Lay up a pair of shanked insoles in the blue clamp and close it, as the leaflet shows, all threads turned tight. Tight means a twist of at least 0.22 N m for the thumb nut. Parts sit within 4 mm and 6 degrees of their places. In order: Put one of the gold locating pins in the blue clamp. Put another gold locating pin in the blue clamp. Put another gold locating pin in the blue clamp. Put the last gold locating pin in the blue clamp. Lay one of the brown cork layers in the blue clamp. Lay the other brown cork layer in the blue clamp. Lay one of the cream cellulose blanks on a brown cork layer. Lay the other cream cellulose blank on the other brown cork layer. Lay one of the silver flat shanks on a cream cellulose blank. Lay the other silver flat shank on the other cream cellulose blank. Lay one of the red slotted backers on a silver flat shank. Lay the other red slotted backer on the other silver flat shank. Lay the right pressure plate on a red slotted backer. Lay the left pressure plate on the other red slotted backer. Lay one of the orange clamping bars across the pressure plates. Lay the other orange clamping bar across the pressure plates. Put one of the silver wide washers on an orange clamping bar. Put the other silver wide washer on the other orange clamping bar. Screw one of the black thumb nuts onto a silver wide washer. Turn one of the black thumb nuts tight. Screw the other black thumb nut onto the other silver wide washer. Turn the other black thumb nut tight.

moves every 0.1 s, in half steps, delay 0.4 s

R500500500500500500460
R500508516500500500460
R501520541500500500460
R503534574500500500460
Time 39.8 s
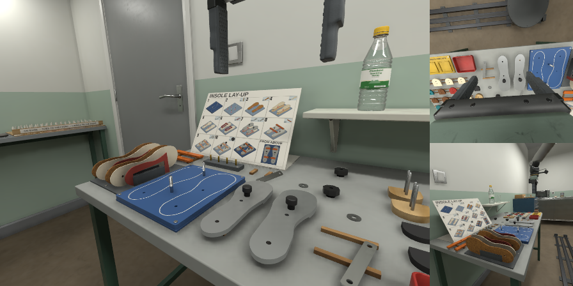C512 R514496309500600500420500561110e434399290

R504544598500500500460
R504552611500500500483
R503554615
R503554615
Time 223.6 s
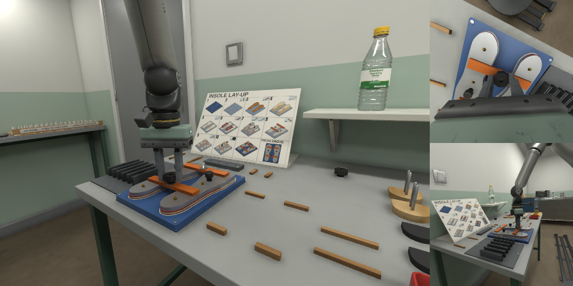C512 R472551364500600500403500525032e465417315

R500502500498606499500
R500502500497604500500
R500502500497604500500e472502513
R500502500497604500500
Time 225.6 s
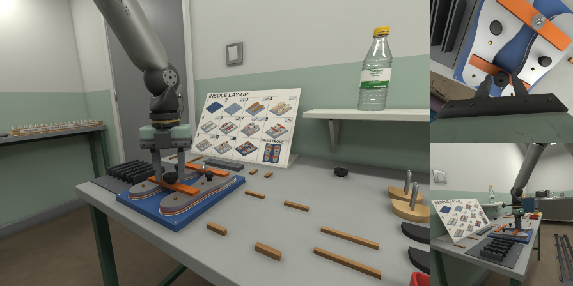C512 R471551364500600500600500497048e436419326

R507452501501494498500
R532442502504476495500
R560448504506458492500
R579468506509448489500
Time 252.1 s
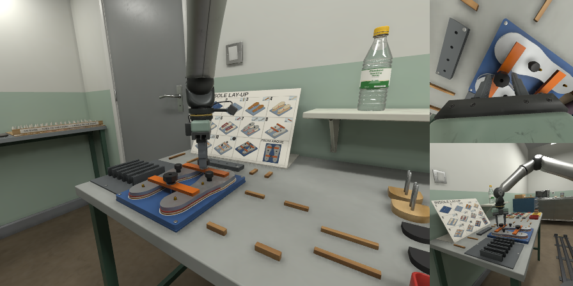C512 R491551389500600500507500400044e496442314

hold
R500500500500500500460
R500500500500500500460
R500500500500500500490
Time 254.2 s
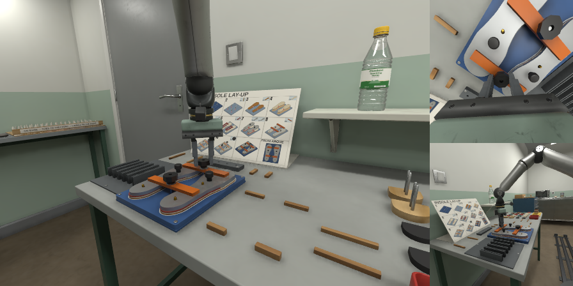C512 R491551389500600500400500498032e485434319

R502500501500610500500
R502500501500610500500
R502500501500610500500
R502500501500610500500
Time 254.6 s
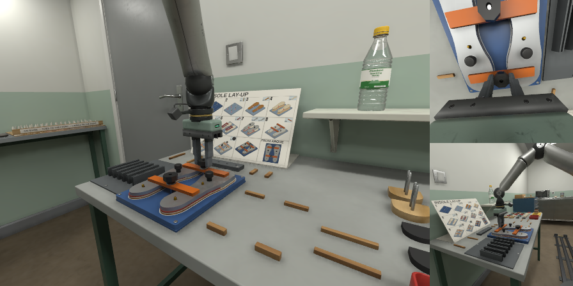C512 R490551389500600500431500573032e476431323

R502500501500608500500
R503500500500608500500e470500515
R503502500500610500500
R503502500500610500500
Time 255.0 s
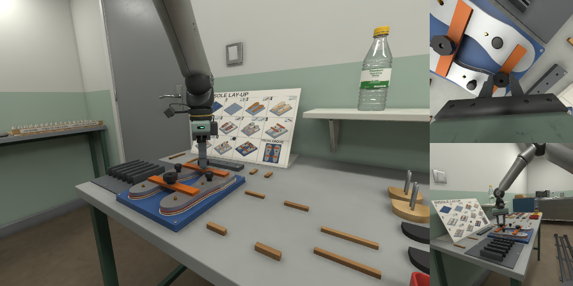C512 R490551389500600500508500600032e468430327

R501502498500608500500
R501502498500608500500
R501502498500606500500
R501502498500592500500
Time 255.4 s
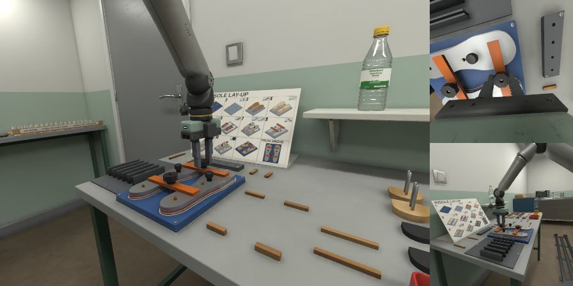C512 R490551389500600500579500561032e461430331

R501502498500570500500
R501500498500538500500
R501500498500512500500
hold
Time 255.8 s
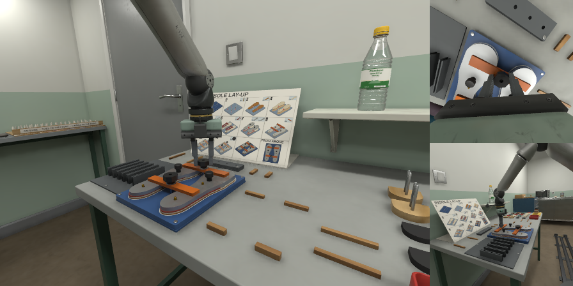C512 R491551389500600500599500486032e452431334

hold
R500500500500500500512
hold
R498500499500498500500
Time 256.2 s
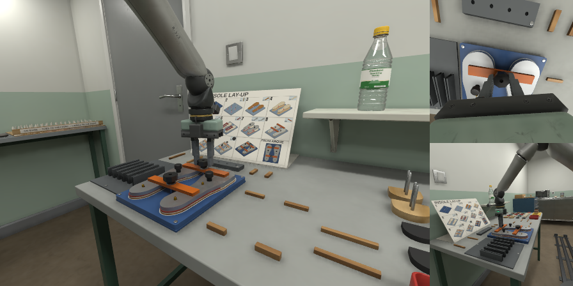C512 R491551389500600500592500462032e449432336

R498500499
R500500500500486500500
R500502500500462500500
R500500500500434500500
R500500500500414500500
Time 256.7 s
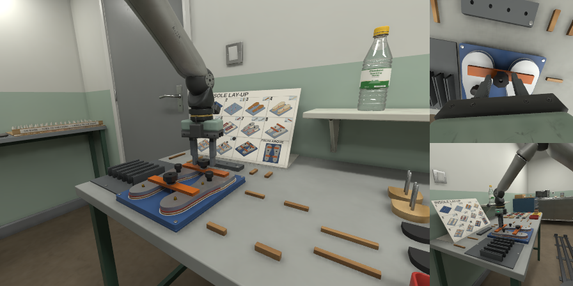C512 R491551389500600500592500462044e449432336

R500500500500402500500
R500500500500398500500
R500500500500400500500
R500500500500400500500
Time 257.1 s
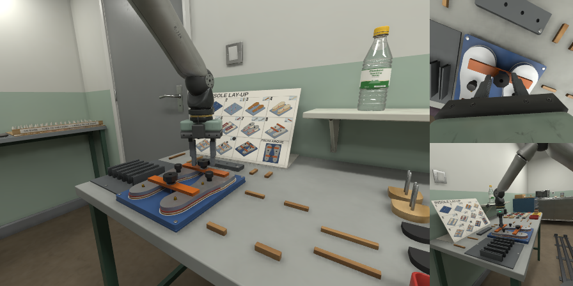C512 R491551389500600500599500489044e451431335

R500500500500398500500
R500500500500400500500
R500500500500400500500
R500500500500398500500e541502481
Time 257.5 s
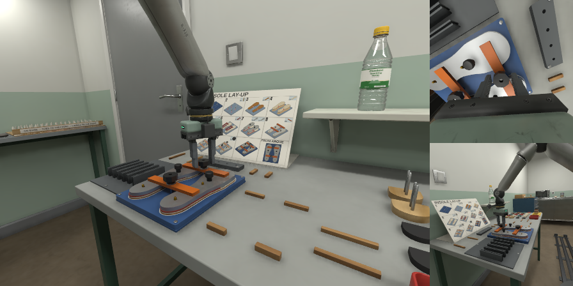C512 R491551389500600500580500560044e458430332

R500500500500398500500
R500500500500400500500
R500500500500400500500
R500500500500400500500
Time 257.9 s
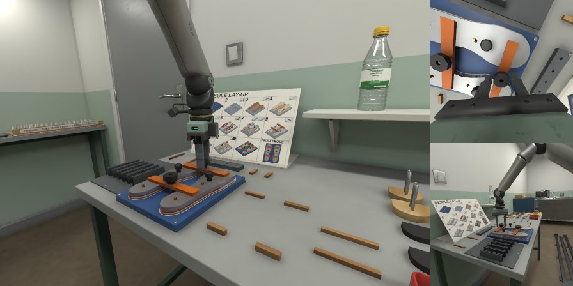C512 R491551389500600500516500599044e465430329

R500500500500398500500
R500500500498398499500
R500500500498400499500
R500500500500400500500
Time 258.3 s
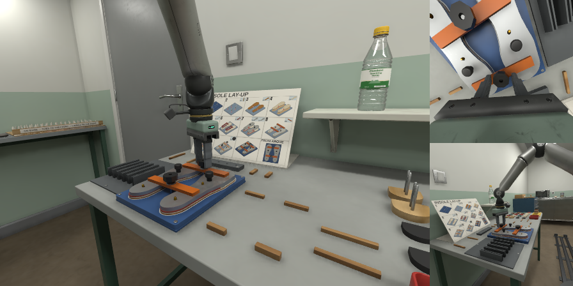C512 R491551389500600501442500582044e473431325

R501500498500398500500e541518481
R500500500500400500500
R500500500500400500500
R500500500500398500500
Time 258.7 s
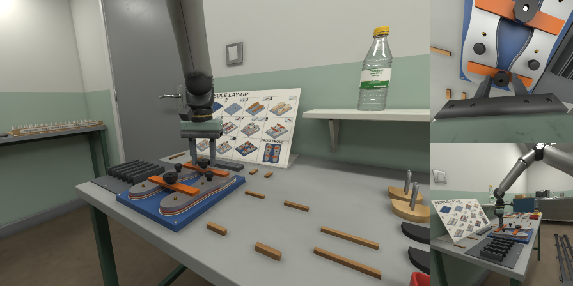C512 R491551389500600500402500518044e480433322

R500502500500408500500
R500500500500426500500
R500500500500450500500
R500500500500478500500
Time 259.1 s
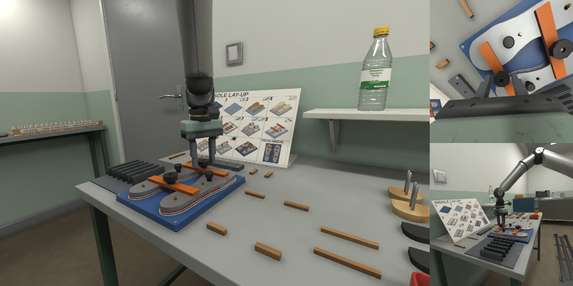C512 R491551389500600500417500444044e488436318

hold
hold
hold
R500500500500500500460
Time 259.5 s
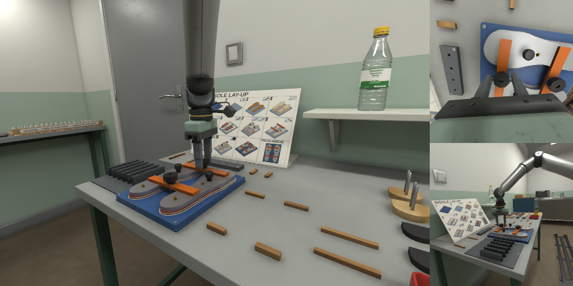C512 R491551389500600500460500408044e493439316

R500500500500500500460
R500500500500500500467
hold
R500500500500514500500
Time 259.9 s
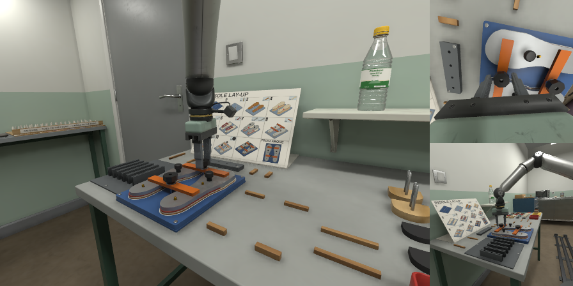C512 R491551389500600500462500408043e493439316

R500500500500538500500
R500500500500564500500
R500500500500586500500e479486511
R500500500500598500500
R500500500500602500500
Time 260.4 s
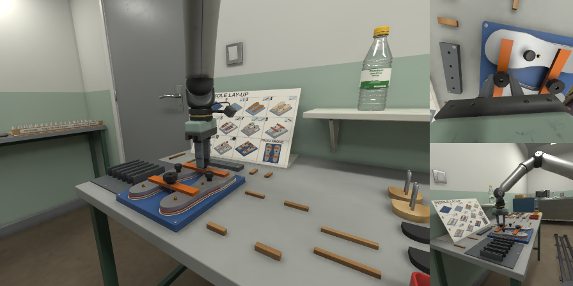C512 R491551389500600500458500409032e492439316

R502500501500602500500
R502500501500600500500
R502500501500600500500
R502500501500602500500
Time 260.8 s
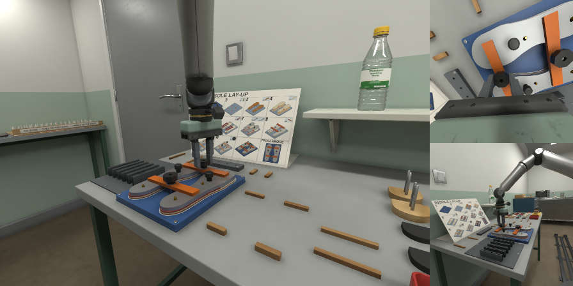C512 R491551389500600500414500449032e487436318

R502500501500602500500
R502500501500602500500e472494513
R502500501500602500500
R502500501500602500500
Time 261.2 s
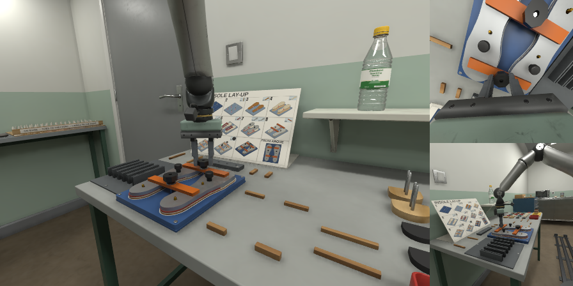C512 R491551389500600500403500523032e480433322

R502500501500600500500
R502500501500600500500
R502500501500602500500
R502500501500602500500
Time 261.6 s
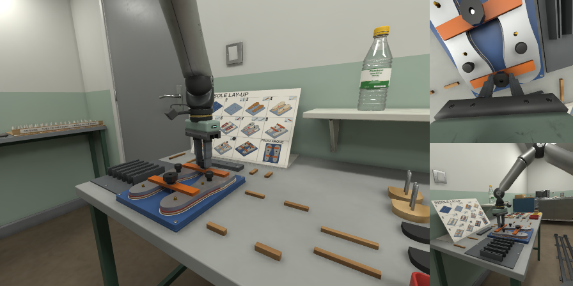C512 R491551389500600500447500585032e473431325

R502500501500602500500
R500500500500602500500
R500500500500600500500e473502512
R500500500500600500500
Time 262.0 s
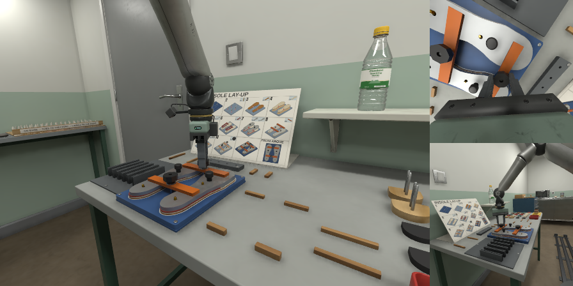C512 R491551389500600500521500598032e465430329

R500502500500602500500
R500502500500602500500
R500502500500592500500
R500500500500574500500
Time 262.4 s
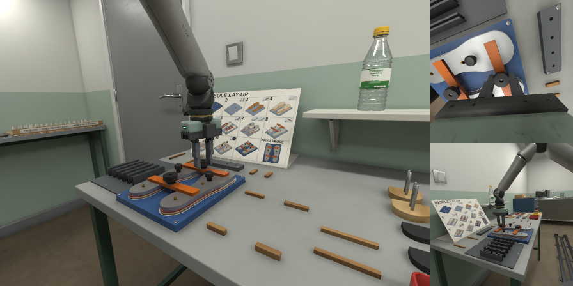C512 R491551389500600500583500555032e458430332

R500500500500550500500
R500500500500522500500
hold
hold
